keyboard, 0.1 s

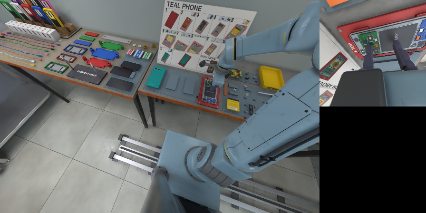R 290 456 384, 0 100 0, -31 0 -95, 42. Base. Camera 1310, 0 89 46, 100 0 0

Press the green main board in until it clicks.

> f3
